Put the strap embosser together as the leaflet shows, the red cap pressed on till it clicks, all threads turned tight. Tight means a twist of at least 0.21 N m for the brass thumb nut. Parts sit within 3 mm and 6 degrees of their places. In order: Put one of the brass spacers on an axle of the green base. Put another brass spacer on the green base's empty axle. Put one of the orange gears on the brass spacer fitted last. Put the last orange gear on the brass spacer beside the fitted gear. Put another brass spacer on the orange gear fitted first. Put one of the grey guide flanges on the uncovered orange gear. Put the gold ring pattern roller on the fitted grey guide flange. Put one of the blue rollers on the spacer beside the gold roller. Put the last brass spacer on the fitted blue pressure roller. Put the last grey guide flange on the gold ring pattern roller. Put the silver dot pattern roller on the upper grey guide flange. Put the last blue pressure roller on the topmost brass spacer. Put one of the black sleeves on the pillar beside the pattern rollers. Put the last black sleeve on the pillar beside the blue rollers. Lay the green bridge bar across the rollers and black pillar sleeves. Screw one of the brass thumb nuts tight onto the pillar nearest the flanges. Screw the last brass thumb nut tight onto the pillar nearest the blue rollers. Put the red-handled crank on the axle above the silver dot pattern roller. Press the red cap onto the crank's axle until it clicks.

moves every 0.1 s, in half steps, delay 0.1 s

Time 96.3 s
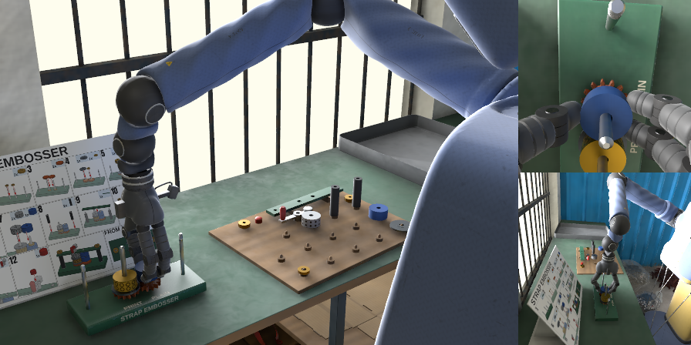C523 R442672528500600500558500418037t500469676i515529678m485529678e534545571

hold
hold
Rt500506499i500496500m500495499
R499494496t500499500i500499500m500499500
R499480496t500499500i500501500m500501500
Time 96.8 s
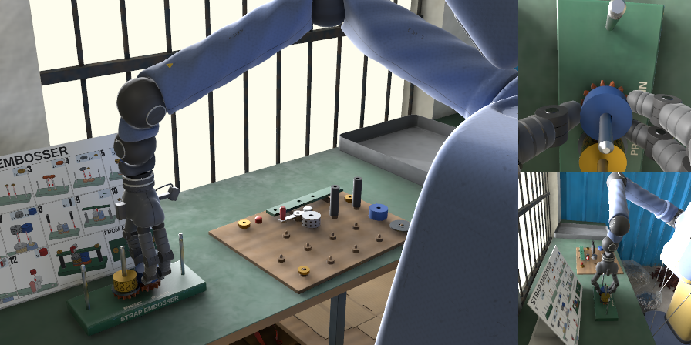C523 R442671528500600500558500418040t500467677i515530678m485529679e534545571

R500462498t500498500i500503500m500503500
R500432498t500497500i500504500m500504500
R504408497i500504500m500504500
R525396502m500504500e538438497
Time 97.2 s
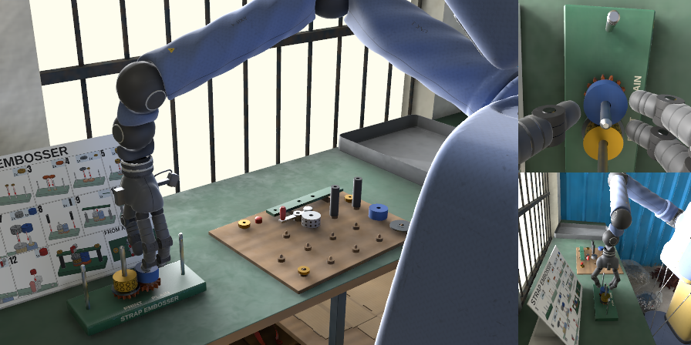C523 R442659528500600500558500418046t500465677i515533678m485533679e538538570

R550408508e557440512
R582450516e572464538
R607500522m500500499e577494558
R616528524e580510565
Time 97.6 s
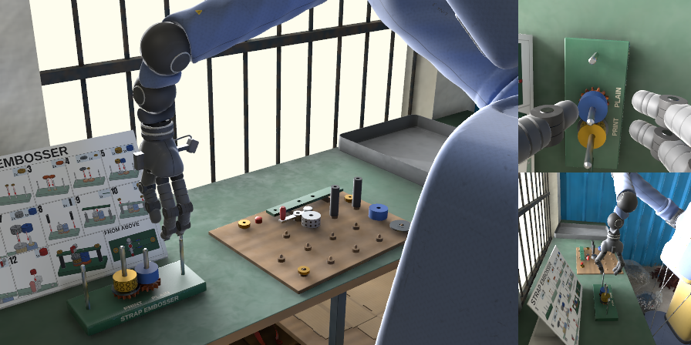C523 R461649532499600500558501418048t500464677i515535678m485535678e553529577

R616536522e580516563
R615538520e580520561
R617538520e579522557
R617538520e583522555
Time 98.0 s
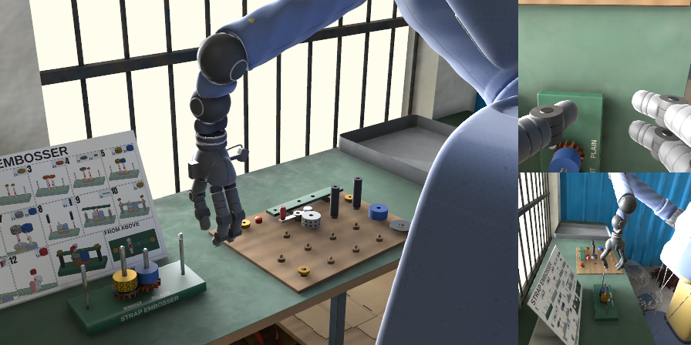C523 R486657538499600500558501418048t500464677i515535678m485535678e570532590

R615538520e584522550
R615538520e586524548
R615538520500502498500e589526545
R607536520e586528540
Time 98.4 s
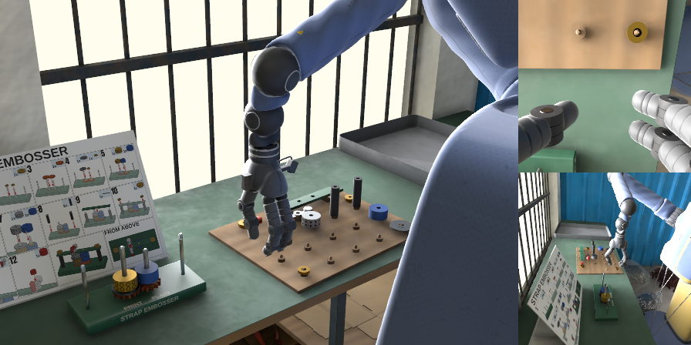C523 R510666542499600500557501418048t500464677i515535678m485535678e589536599

R598534517e579528533
R567536511
R535534504
R512522500
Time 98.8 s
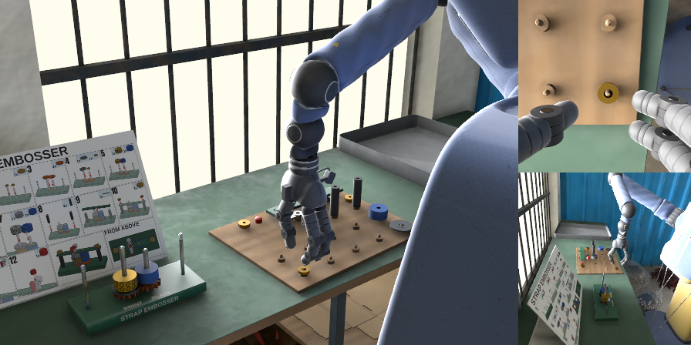C523 R523673545500600500557500418048t500464677i515535678m485535678e600542605

hold
hold
hold
R500498498
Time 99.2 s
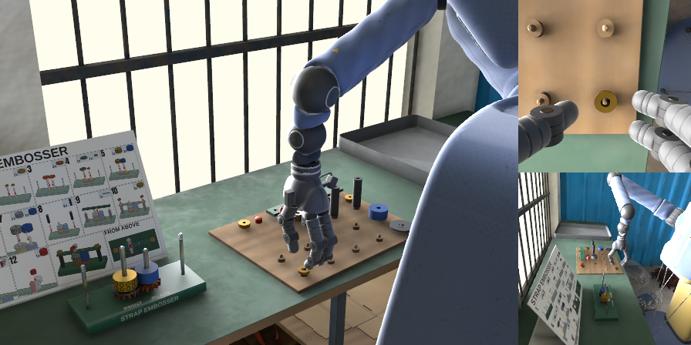C523 R523674545500600500557500418048t500464677i515535678m485535678e600543605

R498502498t500505500i500495500m500496500
R498522498m500495500
R498540498t500505500i500494500
R500542498t500505500i500494500m500495500
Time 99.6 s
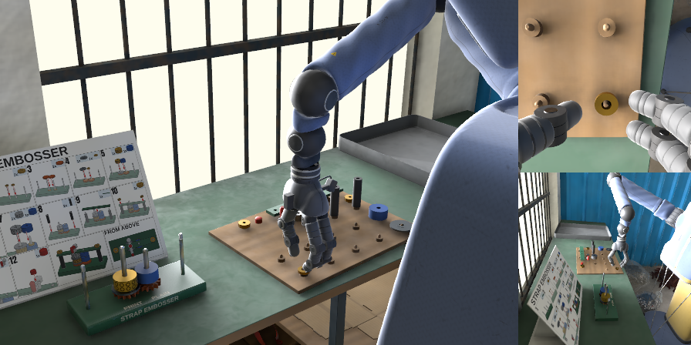C523 R522680545500600500557500418038t500469677i515529678m485530678e598546606

R500530498m500495500e493522507
R499516496i500498500m500499500e496510503
R499504496t500506498i500496498m500496499
Rt500501500i500499500m500499500
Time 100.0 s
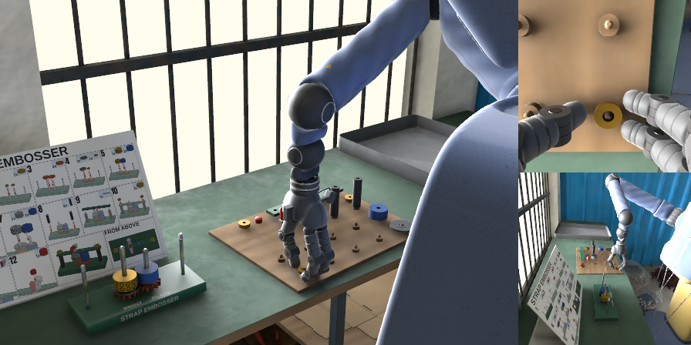C523 R522682545500600500557500418032t500472676i515526678m485527678e596548606

hold
Rt500502501i500498501m500497501
Rt500503501i500496501m500496501
R499500496t500504500i500495500
Rt500505500i500494500m500494500
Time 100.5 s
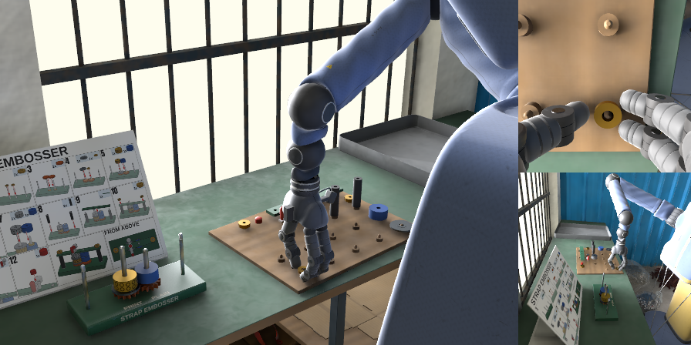C523 R522682545500600500557500418025t500475677i515522678m485524678e596548607

Rt500505500i500494500m500494500
Rt500505500i500495500m500494500
Rt500505500i500494500m500494500
Rt500502499i500499499m500498499
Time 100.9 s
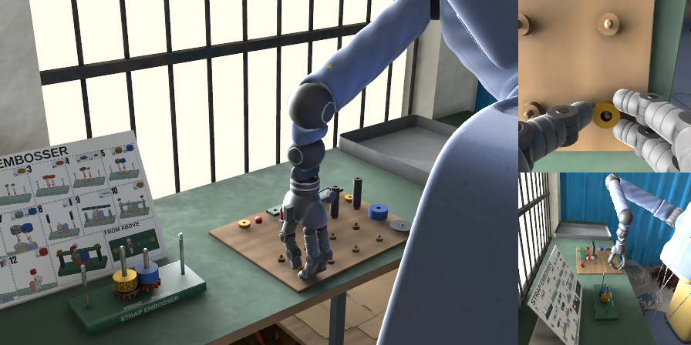C523 R522682545500600500557501418016t500479677i515516679m485518679e596548606

Rt500504498i500497498m500497498
Rt500506497i500496498m500496498
hold
Ri500497499
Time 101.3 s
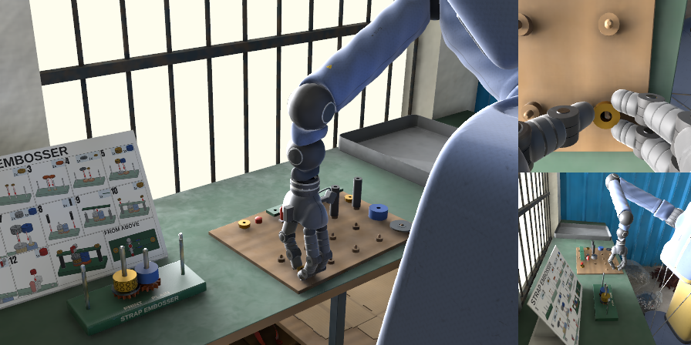C523 R522682545500600500557501418014t500480676i515515678m485517678e596548606

R499498496
R500488498
R499474496
R495454495
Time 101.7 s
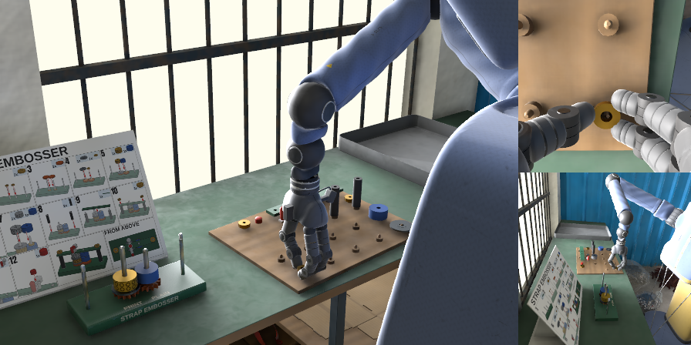C523 R522679545500600500557500418014t500480676i515515678m485517678e597547606

R484440489
R449436474e469458475
R416440458e429458464
R393454448e403470456
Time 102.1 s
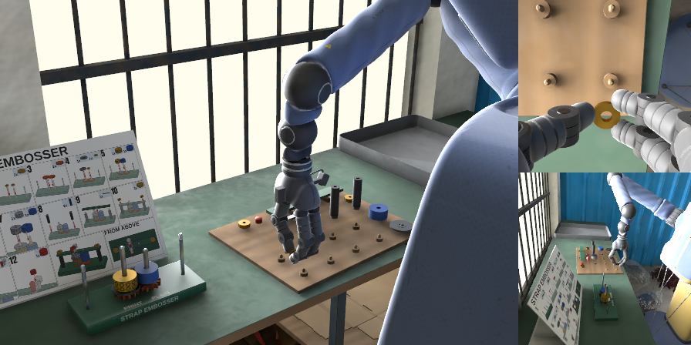C523 R510667539500600500557500418014t500480676i515515678m485517678e590538601

R383464447e399482455
R382470452e403490454
R381470460e406492451
R377470469e412494450
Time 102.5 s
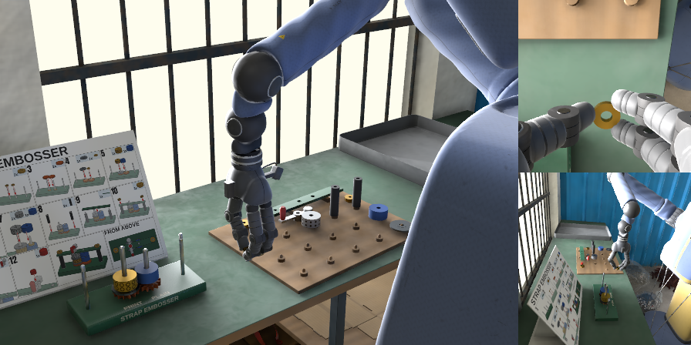C523 R487661531501600500557500418014t500480676i515515678m485517678e568534590

R374470477500498502500e416496448
R372470488e422498449
R373470496e426500448
R376470501e427500444
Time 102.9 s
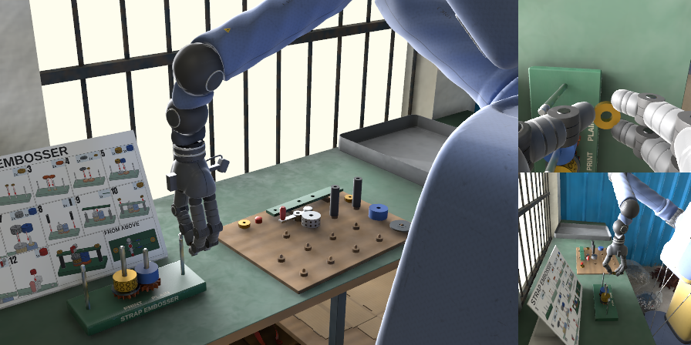C523 R460655528501600500558499418014t500480676i515515678m485517678e550533578

R389476501e432504445
R421496502e449512462
R453514500
R480514501
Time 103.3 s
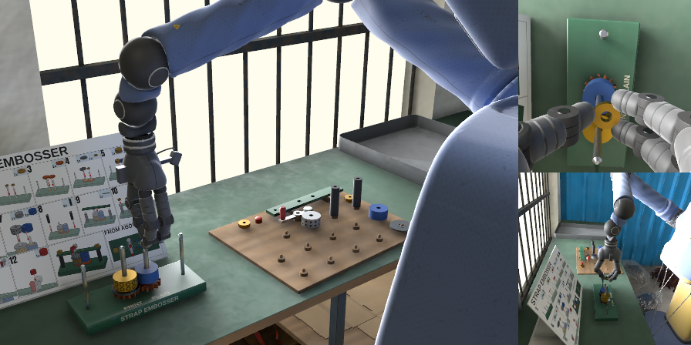C523 R442655529501600500558499418014t500480676i515515678m485517678e539535568

hold
hold
hold
hold
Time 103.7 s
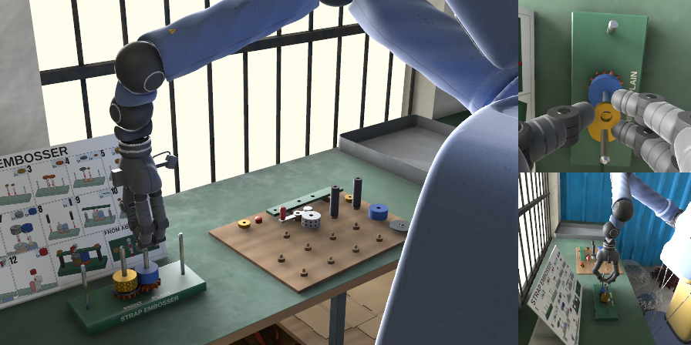C523 R442655529500600500558500418014t500480676i515515678m485517678e538535568

hold
R501510496
R503522495
R502526498
R500524498
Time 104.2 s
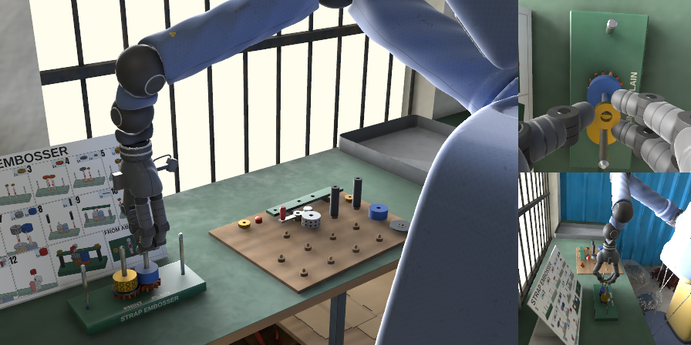C523 R442659529500600500558500418014t500480676i515515678m485517678e538537569

R499526496
R501532496
R502530498
R500524498
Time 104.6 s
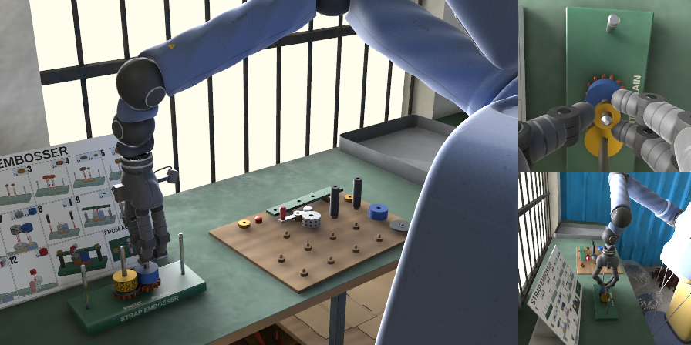C523 R442664529500600500558500418014t500480676i515516678m485517678e536542570

hold
R501502496
hold
hold
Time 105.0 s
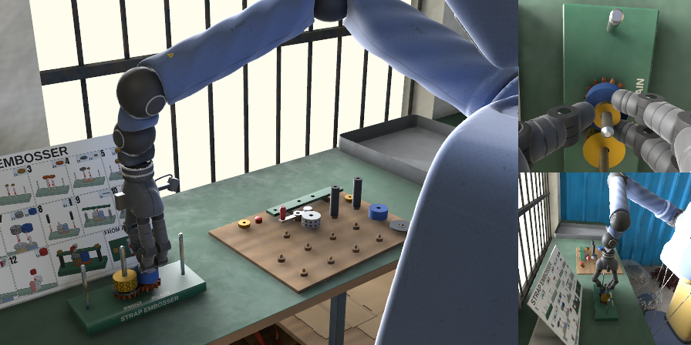C523 R442667529500600500558500418014t500480676i515515678m485517678e536543571

R500498498t500504499m500497499
R500494498t500501500i500499500m500499500
R500480498t500499500i500501500m500501500
R502460500t500498500i500502500m500502500
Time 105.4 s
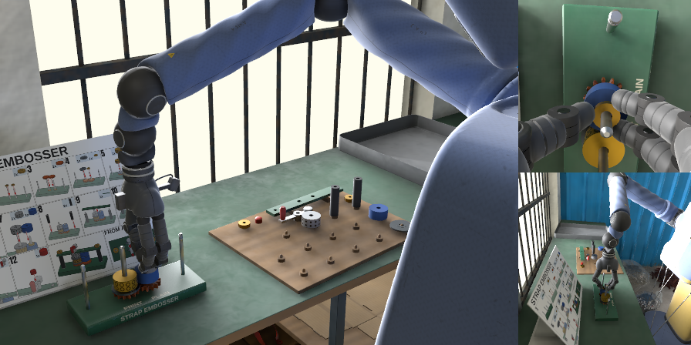C523 R442665529500600500558500418016t500479676i515516678m485518678e536542571

R519444507500502500500t500497500i500504500m500504500e525466504
R544440517500506500500t500496500i500505500m500504500e546462518
R577464533500510500500t500488500i500515500m500513500e569476545
R603494545500512500500t500480500i500521500m500520500e584496564
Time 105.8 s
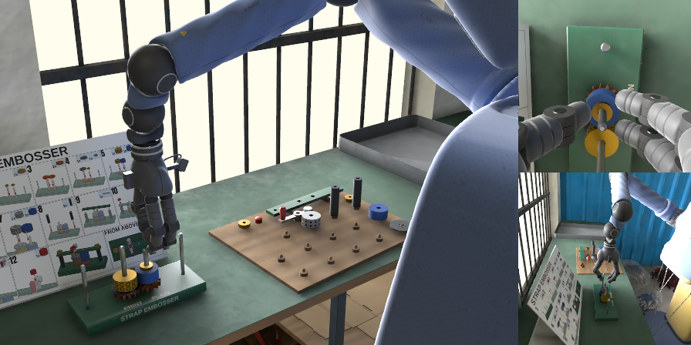C523 R454656534499600500553501415034t500470676i515526678m485527678e546535575

R615510553500514498500t500484500i500519500m500518500e594506573
R616512551500514498500t500490500i500512500e597508568
R616512551500514498500e600508564
R616510549500514498500e604508559
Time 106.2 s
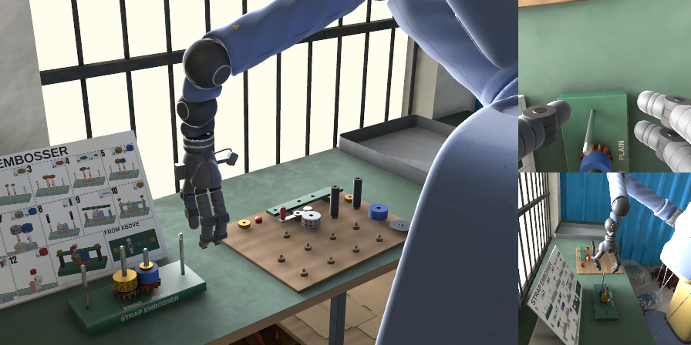C523 R479659546499600500544501410062t500457676i515541678m485541678e568535590

R618510550500514498500i500501500e609510554
R616510551500514498500e610514550
R617510553500514498500e615514545
R616510551500514498500e616514539
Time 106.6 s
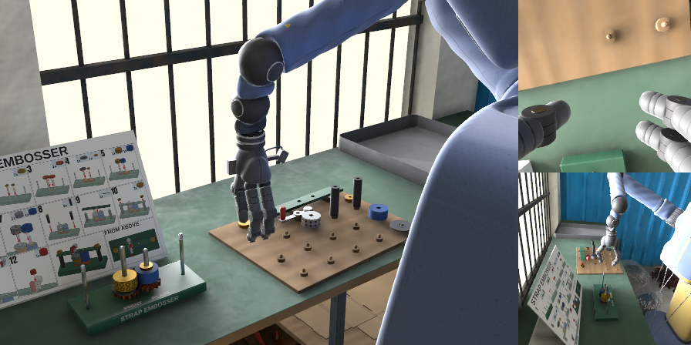C523 R504661557499600500535500406062t500457676i515541678m485542678e592537601

R618512550500514498500e619518532
R616510551500514498500e623520527
R614510551502516498500e626524523
R616508551502516498500e631528518
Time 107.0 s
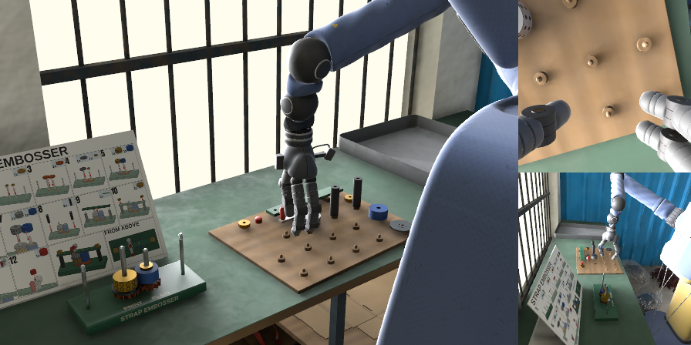C523 R525664567499600500526500403062t500457676i515541678m485542678e620540607

R616510551500514498500e636530511
R616510551500514498500e637532505
R616510551502514498500e638538498
R616510551502514498500e638542490
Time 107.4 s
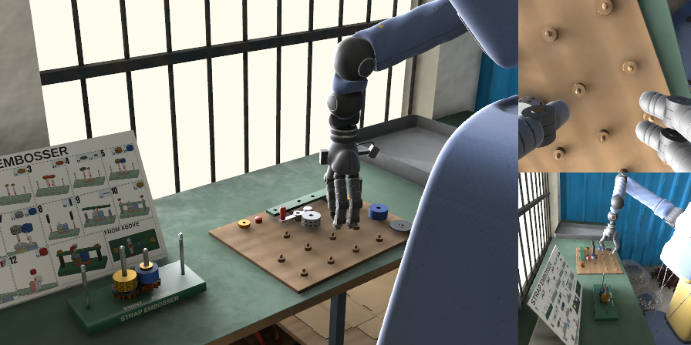C523 R554667580499600500514500401062t500457676i515542678m485542678e650547608

R616510551502514498500e639546482
R614510551502514498500e636552476
R610508548500514498500e629556469
R601510545500512498500e618558467
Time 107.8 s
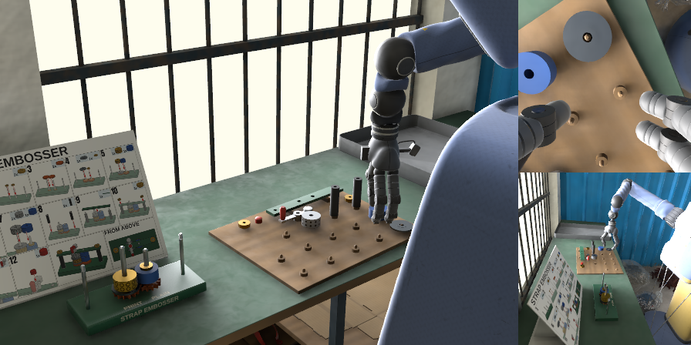C523 R578669591499600499504499400062t500457676i515542678m485542678e679558603

R573520532502508498500e577546476
R539526515501506496500
R513518506
R502506502502500498500
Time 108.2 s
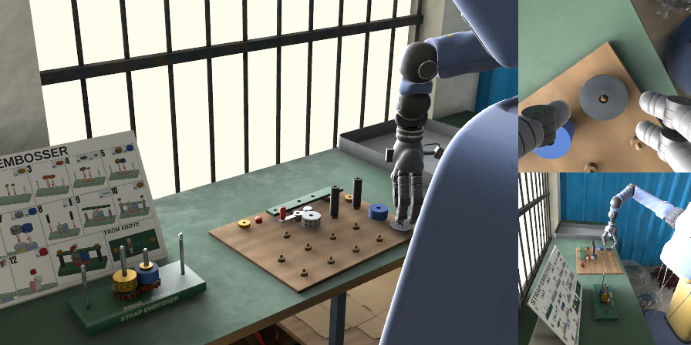C523 R585674594500600499501499400062t500457676i515542678m485542678e690564600

hold
hold
hold
hold
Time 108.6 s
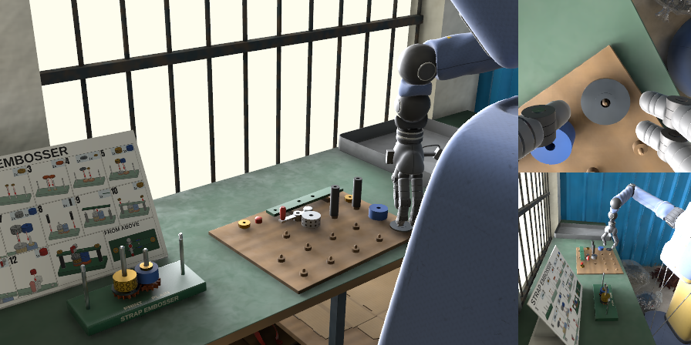C523 R586674595500600500501500400062t500457676i515542678m485542678e690565599

R498496498
R496494499
hold
hold
hold
